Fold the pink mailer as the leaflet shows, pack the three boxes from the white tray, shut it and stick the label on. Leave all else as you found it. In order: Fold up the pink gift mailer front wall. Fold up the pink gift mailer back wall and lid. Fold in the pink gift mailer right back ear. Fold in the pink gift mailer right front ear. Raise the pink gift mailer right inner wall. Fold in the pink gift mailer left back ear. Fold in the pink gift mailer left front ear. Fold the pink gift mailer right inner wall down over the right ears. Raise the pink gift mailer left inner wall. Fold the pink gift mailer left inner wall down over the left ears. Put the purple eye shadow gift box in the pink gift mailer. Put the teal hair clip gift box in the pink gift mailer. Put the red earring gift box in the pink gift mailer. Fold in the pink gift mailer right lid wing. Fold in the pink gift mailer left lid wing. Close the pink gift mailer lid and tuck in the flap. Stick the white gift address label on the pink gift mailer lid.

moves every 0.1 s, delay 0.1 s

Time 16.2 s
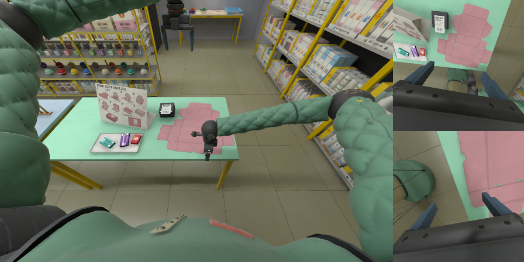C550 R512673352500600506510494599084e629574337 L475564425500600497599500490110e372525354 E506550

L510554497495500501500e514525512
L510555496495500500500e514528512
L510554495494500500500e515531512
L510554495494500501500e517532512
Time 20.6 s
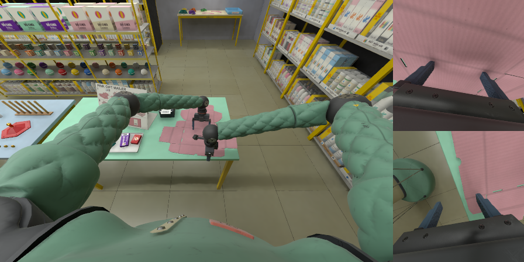C550 R514680352501600506511494599080e629577336 L503697414495591459599500489109e415594365 E506550

hold
hold
hold
L500502498
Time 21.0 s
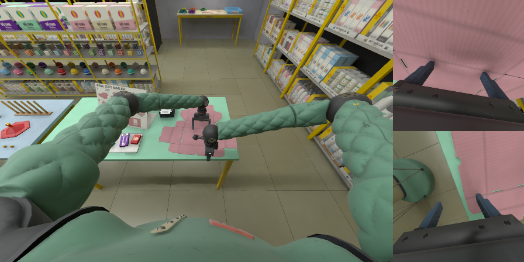C550 R514679352501600506511494599080e629577336 L504696414496591459599500489110e415594364 E506550

L501505497
L507505492
L514505486
L520505482
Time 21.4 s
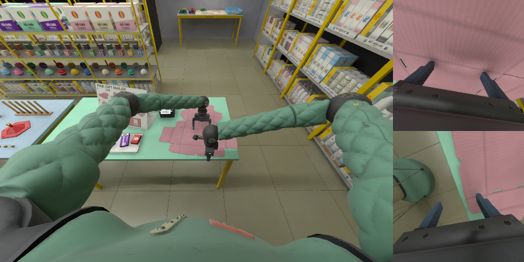C550 R514680352501600506511494599080e629577336 L507697412496591459599500490109e416595364 E506550

L521505480
L520506480e519508500
L520505479
L520505480
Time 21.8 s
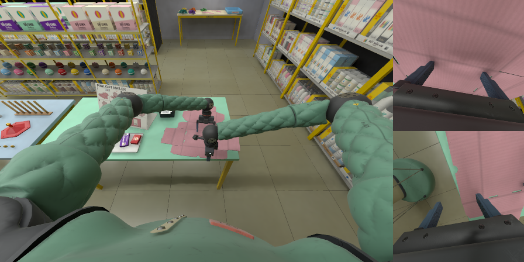C550 R514680352501600506511494599080e629577336 L514697407496591459599500490110e419595365 E506550

L519505481
L513505485
hold
hold
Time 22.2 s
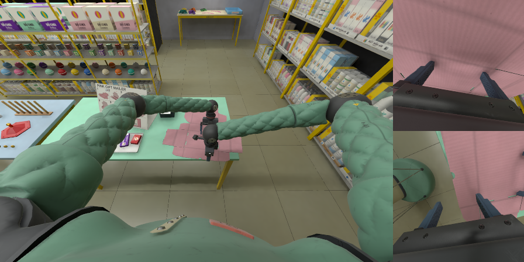C550 R514680352501600506511494599080e629577336 L519697403496591459599500490110e421596365 E506550

hold
L505505493
L509505490
L513505489
L513505489
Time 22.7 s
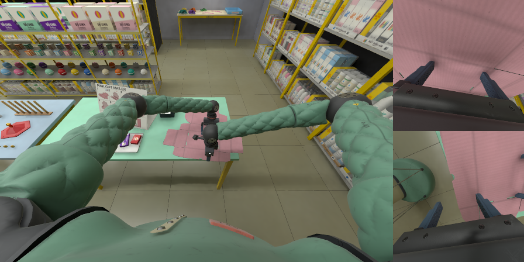C550 R514680352501600506511494599080e629577336 L522697401496591459599500490110e423597365 E506550

L514505489
L512505489
L508505491
hold
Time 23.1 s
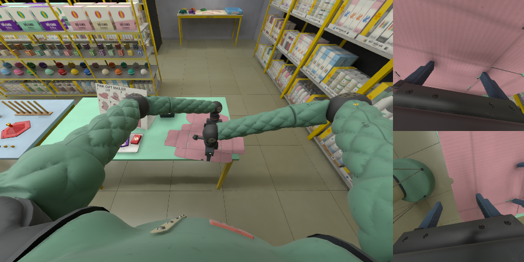C550 R514680352501600506511494599080e629577336 L526696399496591459599500489110e426597364 E506550

L500505495499500500500
hold
R499501500 L500506496
R498510502 L500509496e511506498
R497521505500501500500 L499511497
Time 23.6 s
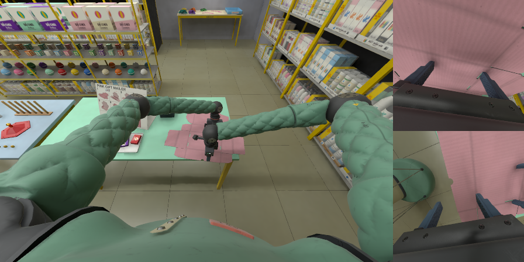C550 R514683353501600506511494599080e629578337 L526697399496591459599500489110e426597365 E506550

R497529507500502500500 L499512498
R497532509500502500500
R497528507
R498519505
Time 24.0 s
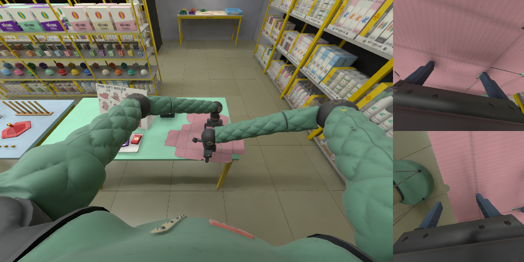C550 R513694357501600506513494599080e625586338 L526697400496591458599500490110e427597366 E506550

R499512502
R500508502
R500505500
hold
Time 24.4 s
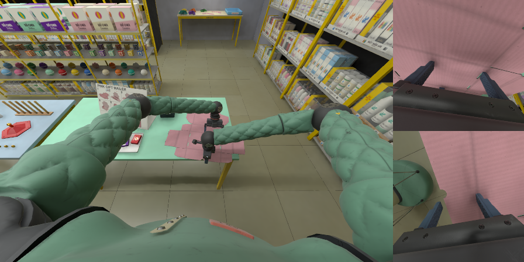C550 R513698357501600506513494599080e624589337 L526697400496590457599500489110e428597366 E506550

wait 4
R499498500
hold
R499499500
hold
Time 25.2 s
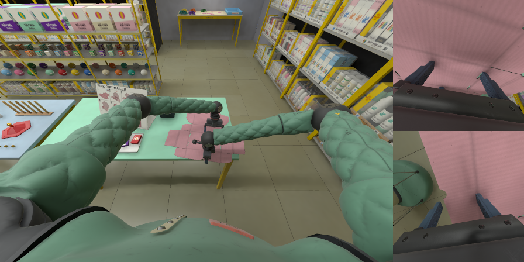C550 R513698358501600506513494599080e624589337 L526697400496590457599500489110e428597366 E506550

hold
R501499507501500500500
R502499513503500500500
R501499511
hold
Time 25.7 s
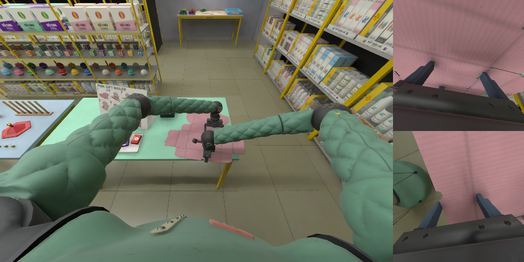C550 R513698360501600508513492599081e624589338 L527697400496590458599500489110e428597366 E506550

hold
L499512496
hold
R501496504
R501492504
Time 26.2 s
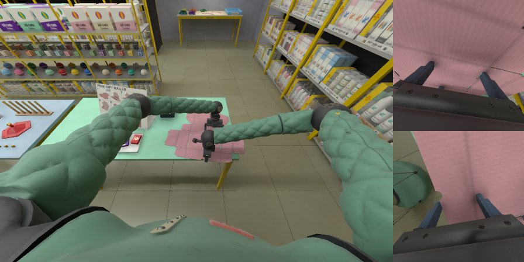C550 R513698360501600507513492599082e624589338 L527697400496591458599500489110e428597366 E506550

R501488504504501499500
R501486504508501499500
R500483505511500499500
R501481506513500498500e500491503
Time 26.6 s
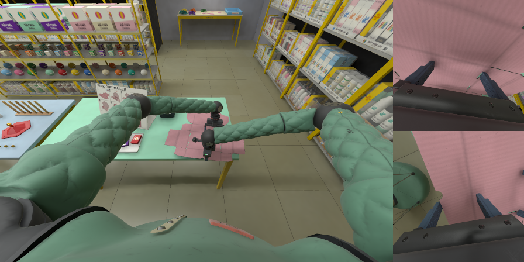C550 R513693361502599515513485598082e625587337 L527697400496591458599500489110e428597366 E506550

R501479507514500498500
R501479507515500498500
R501481508516500498500
R501482509515500498500
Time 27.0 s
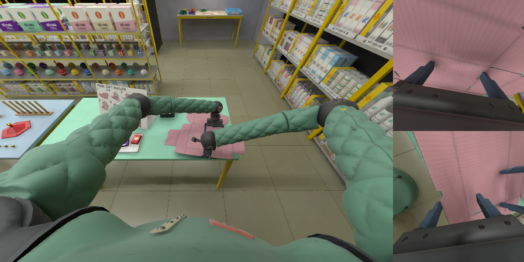C550 R513685362504594534513466593081e626584338 L527697400496591458599500489110e428597366 E506550

R501488507510500498500
hold
hold
R500499502502500500500
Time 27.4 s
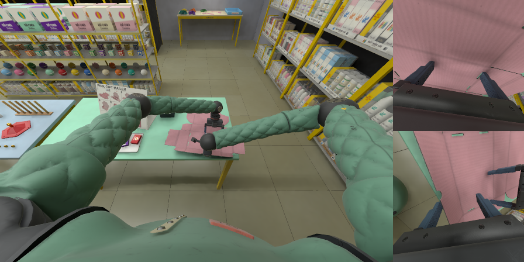C550 R513682364505591541512459590081e626583338 L527697400496591458599500489110e428597366 E506550

hold
hold
R499501494504500499500
R498505485507500499500e494508501
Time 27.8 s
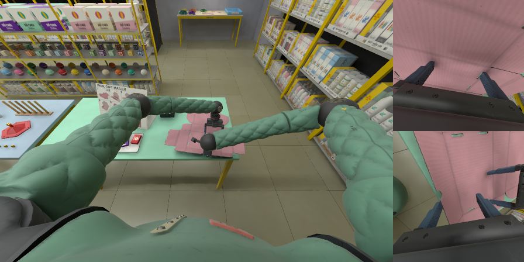C550 R513682363506590543512457590080e626584338 L527697400496591458599500489110e428597366 E506550

R497516480509500499500
R497524484509500498500
R500521496507500498500
R501506510504500499496
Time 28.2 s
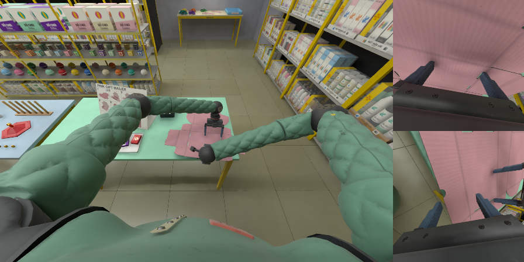C550 R513691358507584553511446584080e622592337 L527697400496591458599500489110e428597366 E506550

R502492515502500500500
R501484512500500500492
R502482517498500501500e504483503
R503485523495500501495e504480504
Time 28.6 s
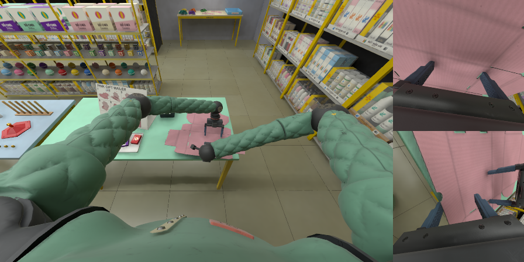C550 R513685364507585552511448585068e623588338 L527697400496591458599500489110e428597366 E506550

R503488527493500501500e504480504
R504490528491500501496e503482503
R504492528492500501500e502484503
R504495528495500501495
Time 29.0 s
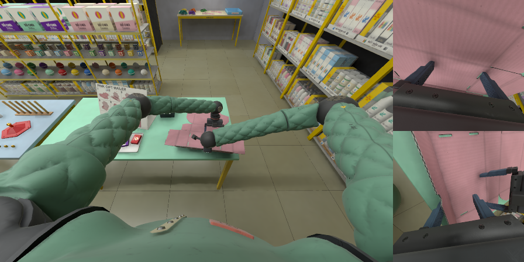C550 R515683374506590542512457590065e625580339 L527697400496591458599500489110e428597366 E506550

R504501527
R503506524501500500500
R503511520504500499500
R502513515505500499500
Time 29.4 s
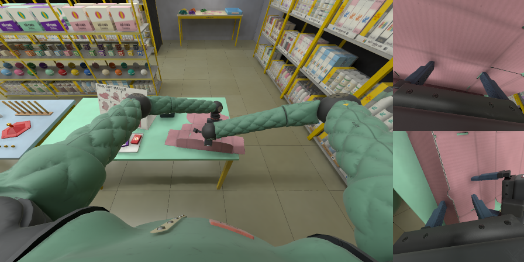C550 R516685383506591542512458590060e624580340 L527697400496591458599500489110e427597366 E506550

R501510508
R500504501
R498494489497500500500e500497501
R497484475493500501500e504490500 L498510497501500500497
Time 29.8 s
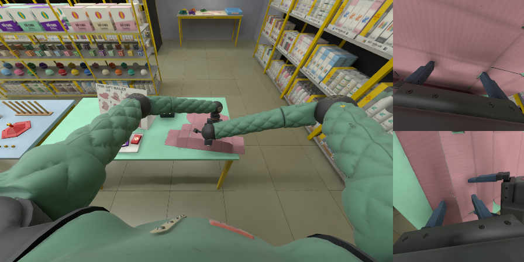C550 R516685383506590543512457590060e624581340 L527697400496591458599500489110e427597366 E506550

R495480464489500502500e506489499 L495498505503500500500
R496480462485500502505e507490498 L491486516507500499488
R502475476481503504500e512484496 L486485533513500498500
R510468494480508507509 L482489545518501498491
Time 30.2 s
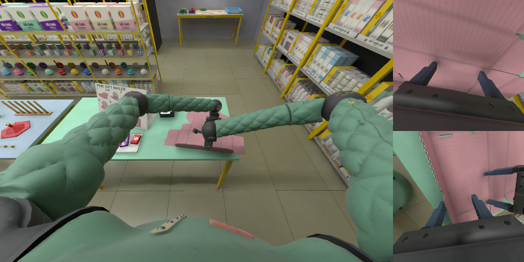C550 R515677370503597524514476596064e627575337 L523693406497594467599500489098e423592365 E506550

R523476509485514509500 L480497550520501498500
R533490516490520510504 L480498552520501497492e495494501
R540499521493523511500 L480499554520500497500e497495501
R540501522494524511504 L481500553520500498491e500497501
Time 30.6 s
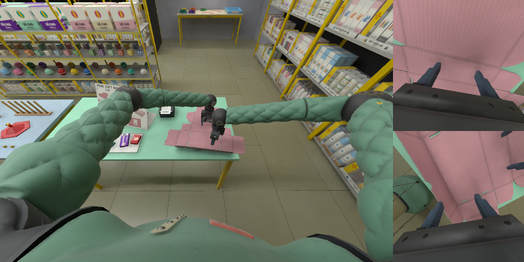C550 R528672376493599507540496591073e641573328 L515693428500600494599500488081e418588366 E506550

R540501523494524510500 L481500553520501498500e501500500
R538501525494524510500 L480500551519501498500e502503499
R534504530495524508500 L487504536514501498500e507508498
R528507535495524505500 L495511517508500499500e514514498
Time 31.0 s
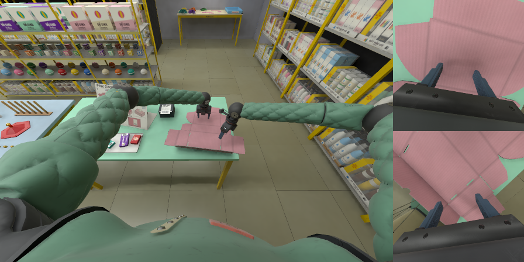C550 R543673387481598504568511572077e651575317 L508694447502598518599500487072e415586366 E506550

R521512541495524502500 L501515505e519517498
R514515545496524499503 L502514501
R509517548497523497500e471513524 L501510499
R507518549497522496500e466511528
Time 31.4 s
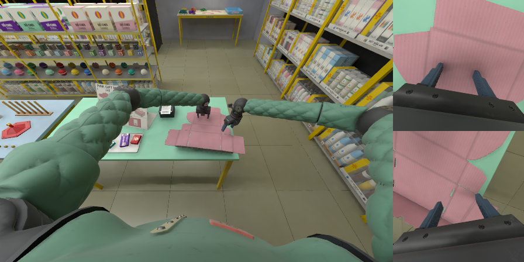C550 R550679406482598504588515545080e646579322 L509697450503598521599500487071e417589367 E506550

R507519550496522496500
R507519550496522495500
R507518548497522495500
R506518549497522495500e453517527
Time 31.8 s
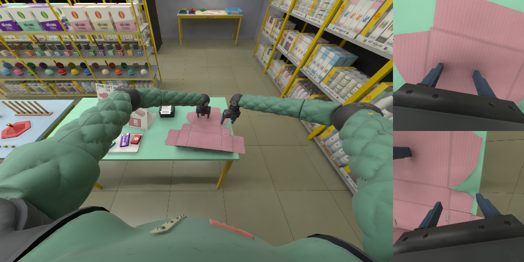C550 R554687426488599502598511514080e633584332 L509697450503598521599500487071e418588367 E506550

R506517548497522496500e449516528
R505516545497520496500e447517525
R504510528498513497500e460512519
R501503510500505498500e478507510
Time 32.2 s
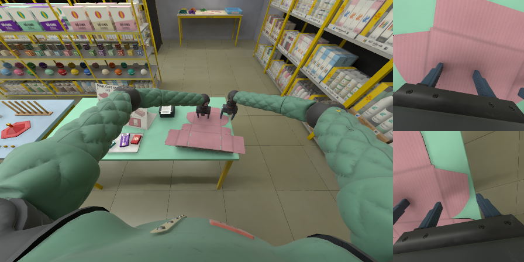C550 R557694443493600500599507487080e617588340 L510697449503598520599500487071e418588367 E506550

Re490505504
hold
R499501499
R497508502
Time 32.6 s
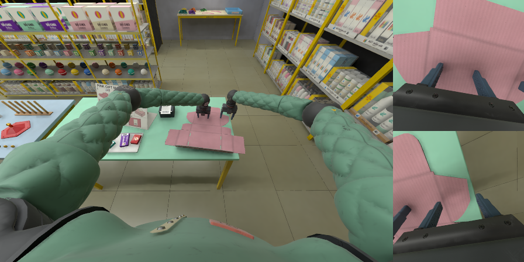C550 R556694444494600501599506487080e617588341 L509697450503598521599500487071e418588367 E506550

R494514505
R489511505
R487503503
R489501501
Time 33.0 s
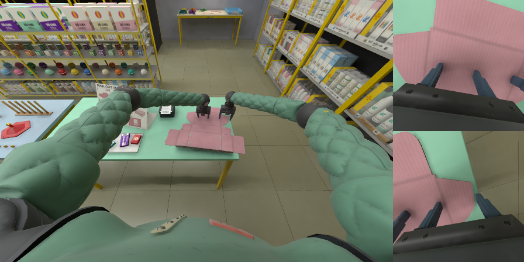C550 R554698446495600500599505486082e612591343 L509697450503598521599500487071e418588367 E506550

R494500500
R494496499501499501500
R494491500
R493486500501500501497
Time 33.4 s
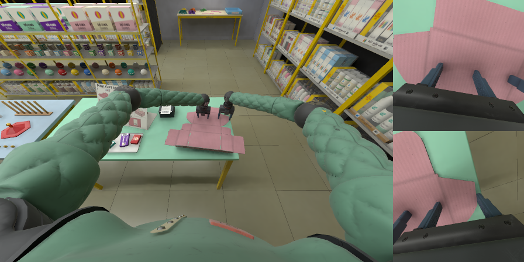C550 R553696446496600501599504487082e611590343 L509697450502598520599500487071e417588367 E506550

R491484500500500501500
R489484500500499500500
R488485500500499500500e488497506
R486486500e488496507
